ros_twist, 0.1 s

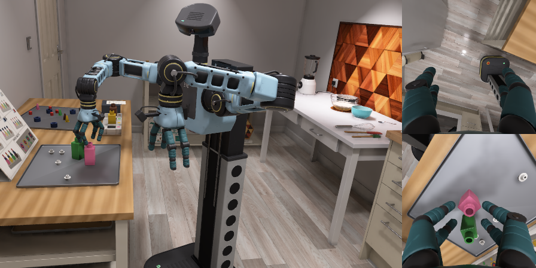R 440 -190 956, 0 0 -100, 92 40 0, 45, tips 19 -31 131, 19 31 131, -19 31 131, -19 -31 131. L 388 420 1123, 0 0 -100, 0 -100 0, 112, tips 19 66 131, 19 -66 131, -19 -66 131, -19 66 131. Base. Camera 772 1170 1482, -51 -79 -33, -85 52 7

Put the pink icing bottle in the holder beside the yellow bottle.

right_twist: {linear: {x: 0.001, y: -0.004, z: -0.090}, angular: {x: 0.00, y: 0.00, z: 0.00}}
right_gripper: {position: 0.046}
right_thumb: {thumb_x: 0.000, thumb_y: 0.000, thumb_z: 0.000}
right_index: {index_x: 0.000, index_y: 0.000, index_z: 0.000}
right_middle: {middle_x: 0.000, middle_y: 0.000, middle_z: 0.000}
right_ring: {ring_x: 0.000, ring_y: 0.000, ring_z: 0.000}
left_twist: {linear: {x: 0.000, y: 0.000, z: 0.000}, angular: {x: 0.00, y: 0.00, z: 0.00}}
left_gripper: {position: 0.112}
left_thumb: {thumb_x: 0.000, thumb_y: 0.000, thumb_z: 0.000}
left_index: {index_x: 0.000, index_y: 0.000, index_z: 0.000}
left_middle: {middle_x: 0.000, middle_y: 0.000, middle_z: 0.000}
left_ring: {ring_x: 0.000, ring_y: 0.000, ring_z: 0.000}
cmd_vel: {linear: {x: 0.000, y: 0.000}, angular: {z: 0.00}}
